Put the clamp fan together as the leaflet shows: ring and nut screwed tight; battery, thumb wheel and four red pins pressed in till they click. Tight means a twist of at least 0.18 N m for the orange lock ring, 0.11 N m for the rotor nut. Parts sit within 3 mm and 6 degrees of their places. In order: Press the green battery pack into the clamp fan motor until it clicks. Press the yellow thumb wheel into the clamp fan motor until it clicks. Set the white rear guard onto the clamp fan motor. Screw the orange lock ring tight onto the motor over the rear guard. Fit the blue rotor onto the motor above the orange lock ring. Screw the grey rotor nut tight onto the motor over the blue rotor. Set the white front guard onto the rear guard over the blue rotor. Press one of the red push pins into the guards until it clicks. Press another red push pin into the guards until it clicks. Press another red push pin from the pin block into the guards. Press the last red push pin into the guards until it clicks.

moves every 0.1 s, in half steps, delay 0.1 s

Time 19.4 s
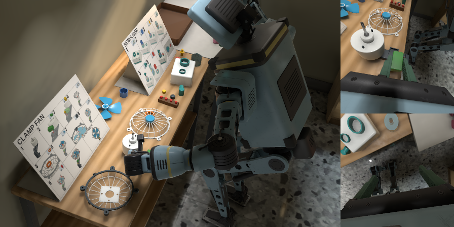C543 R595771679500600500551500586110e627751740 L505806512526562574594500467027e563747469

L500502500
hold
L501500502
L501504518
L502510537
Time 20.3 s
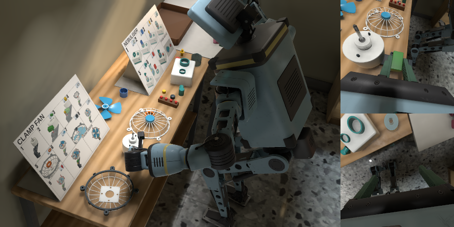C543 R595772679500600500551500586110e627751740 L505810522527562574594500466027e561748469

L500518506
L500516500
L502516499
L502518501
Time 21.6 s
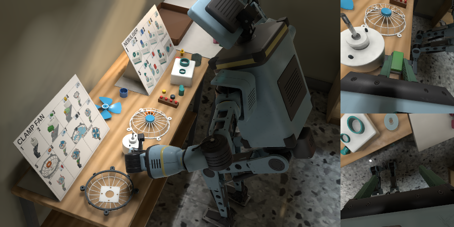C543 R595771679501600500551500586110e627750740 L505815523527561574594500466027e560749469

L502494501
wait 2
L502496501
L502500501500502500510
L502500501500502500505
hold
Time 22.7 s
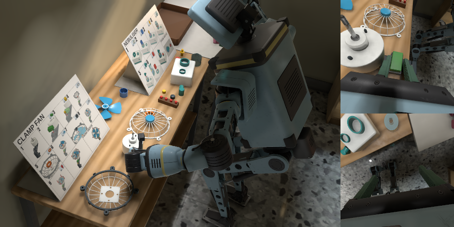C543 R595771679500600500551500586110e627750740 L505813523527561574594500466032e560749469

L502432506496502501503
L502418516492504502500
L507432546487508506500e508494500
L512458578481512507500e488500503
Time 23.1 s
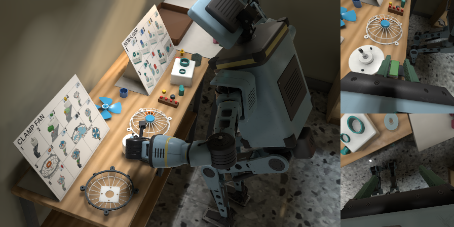C543 R595772679500600500551500586110e627751740 L506799528528567569593500462035e564746469

L513484598480514510500e471502506
L514500602480512510500e455506511
L514512602482512509500
L514516600482512509500
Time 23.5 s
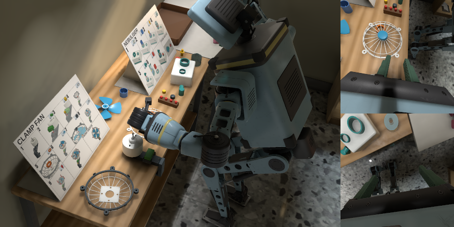C543 R595771679500600500551500586110e627751740 L509798549529578555589500454035e554748471

L514518600482514509500
L514516602482514511500
L516516601482512511500
L516516601482512511500
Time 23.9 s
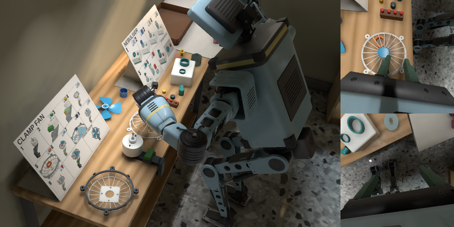C543 R595771679500600500551500586110e627751740 L513802571527588540584499445035e534754480

L514516600483512513500
L514516600483512513500e401540599
L514516600483512513500
L514516600483512515500
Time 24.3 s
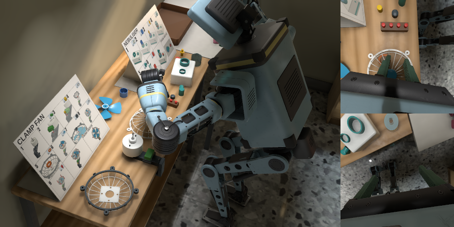C543 R595771679501600500551500586110e627751740 L515805592521594526578500438035e512763502

L514516602483514515500
L512516601483514515500
L512516601483512515500e457504643
L513516598484512517500e471496639
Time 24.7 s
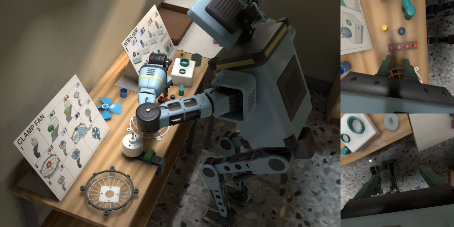C543 R595771679501600500551500586110e627751740 L518809614512598512572499430035e499767532

L512516594486512516500e484494635
L510518587487512514500
L505520561491510513500
L503522534493506510500
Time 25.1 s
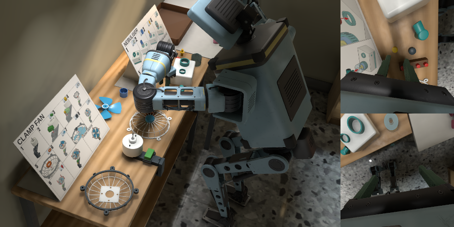C543 R595771679500600500551500586110e627751740 L520813632502600501565500424035e498767557

L501514512
hold
hold
L500500500
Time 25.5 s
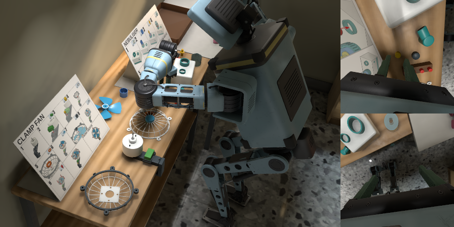C543 R595771679500600500551500586110e627751740 L520814634500600500565500424035e498767560

L500502500
L502514499
L503528497
L503534495500502500500
L501534498
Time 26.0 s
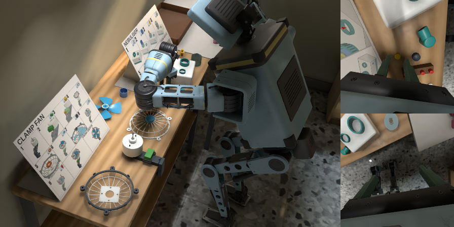C543 R595771679500600500551500586110e627751740 L521818633500600500565500424035e498770560

L500530500
L500524500
L500514500
hold
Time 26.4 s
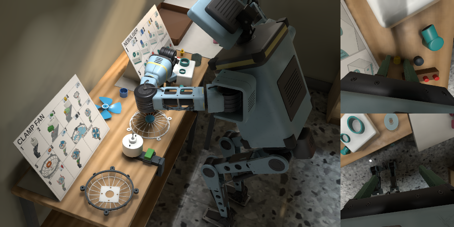C543 R595771679500600500551500586110e627751740 L521824633500600500564500423035e499772559

hold
L500500500500500500465
hold
hold
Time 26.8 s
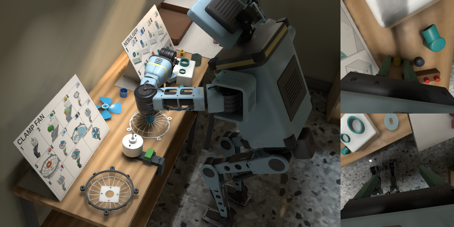C543 R595771679500600500551500586110e627751740 L521824633500600500564500423018e499772559

hold
hold
hold
L499482498
L499462496500502500500
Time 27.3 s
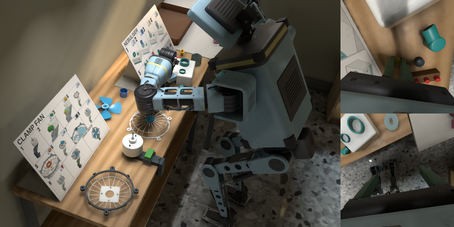C543 R595771679500600500551500586110e627751740 L521823633500600500564500423017e499772559

L495442481500504500500
L491436461500506500500
L486442435500508500500
L482458416499508498500
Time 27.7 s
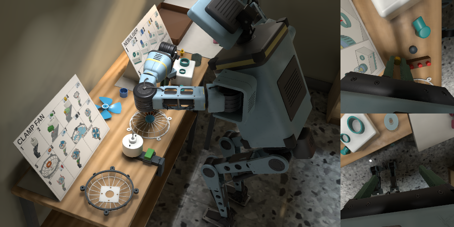C543 R595771679500600500551500586110e627751740 L519811625500600500561501421017e497765551

L481474404499508498500
L480484400498508499500
L480490400498508501500e520484395
L481494397500508500500
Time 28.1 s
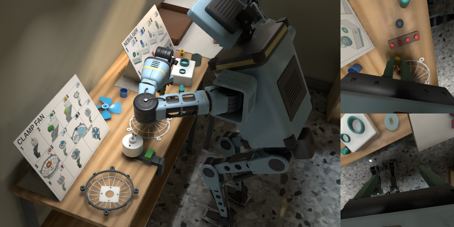C543 R595771679500600500551500586110e627751740 L514806604500600500556500417017e500762529

L481496397500508500500
L481496397498508499500
L483496397498508499500
L487496396500510500500
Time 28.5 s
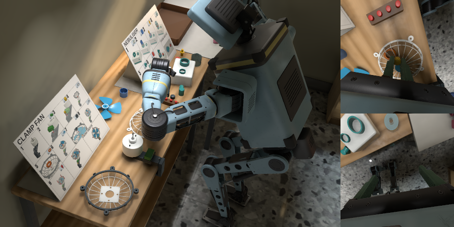C543 R595772679500600500551500586110e627751740 L511805581500600500550500414017e510760505

L491494396500510500500
L494494398500508500500
L495496395500508500500
L497496395498508501500
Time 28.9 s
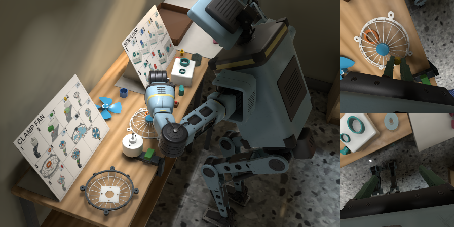C543 R595771679500600500551500586110e627751740 L509804559500600501544500410017e529756484

L504496395498508501500
L509500398500508500500e607480445
L515504398500508500500
L520506403500508500500
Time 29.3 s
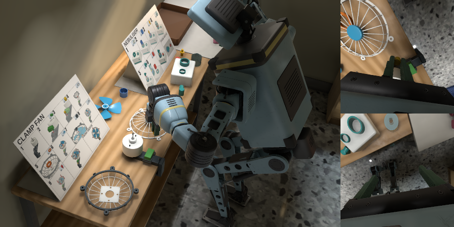C543 R595771679500600500551500586110e627751740 L511804536500600501539501408017e553751471

L522510417498506501500
L519510434498506501500
L515514450
L512514463500502500500e544502494
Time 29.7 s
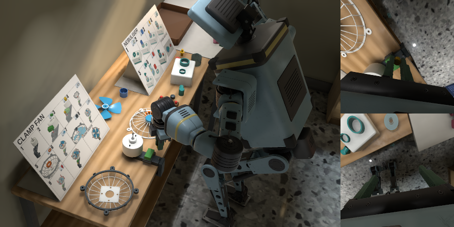C543 R595771679500600500551500586110e627751740 L515807522500600500535500406017e570748468

L509510479500502500500e526504497
hold
hold
hold
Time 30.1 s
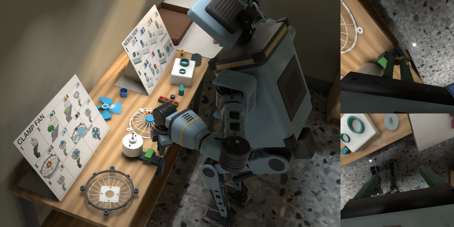C543 R595771679500600500551500586110e627751740 L516808519500600500534500406017e574748467

L498512501
L496524499
L495528497
L496528499
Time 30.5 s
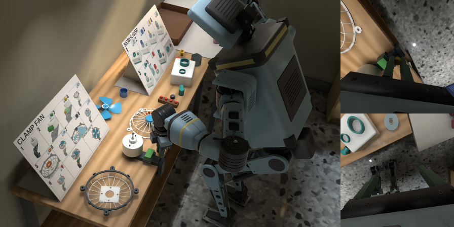C543 R595771679500600500551500586110e627751740 L516812519500600500534500406017e573748467

L498526499
L500524500
L500520500
L500516500
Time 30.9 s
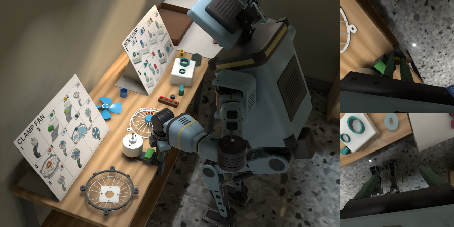C543 R595771679500600500551500586110e627751740 L515817519500600500534500406017e571748468

L499514498
L499516498
L499516498
L498520499
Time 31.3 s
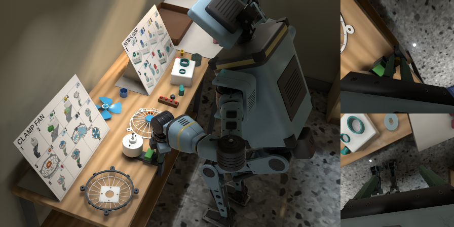C543 R596771679500600500551500586110e627751740 L515819519500600500534500406017e571747468

hold
hold
L499512498e498508501
L499506498
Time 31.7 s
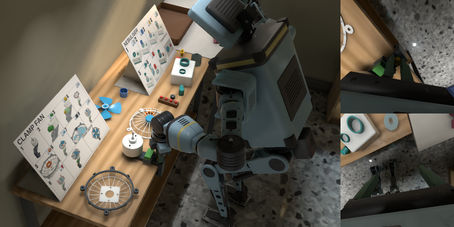C543 R596772679500600500551500586110e627751740 L515819519500600500534500406017e571748468

L499500498
L498498499
L498496499
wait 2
L498498499
L498500499500500500514
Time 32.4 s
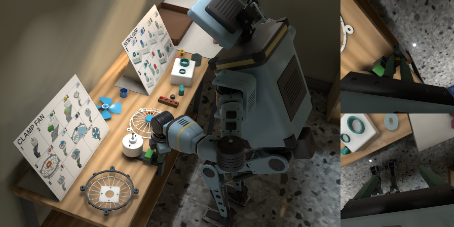C543 R595771679500600500551500586110e627751740 L515819519500600500534500406017e571748468

hold
hold
hold
hold
hold
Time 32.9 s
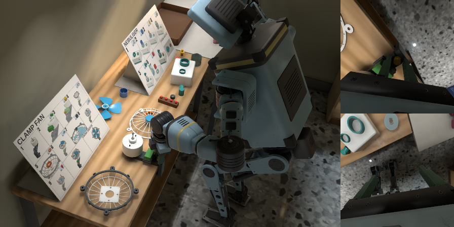C543 R595771679500600500551500586110e627751740 L515819519500600500534500406031e571748468

L502496499
L502480499500498500500
L499462498500494500512
L493460490500482500500
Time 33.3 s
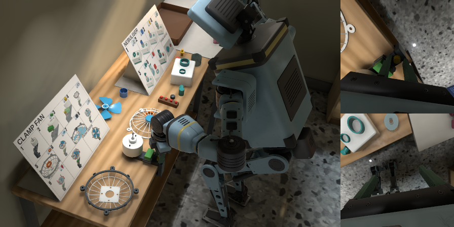C543 R595771679500600500551500586110e627751740 L515815518500600500535500407043e572747467

L488468479500468500500e512504499
L481478464500462500500e514506498
L477484455500462500500
L475490449500462500500
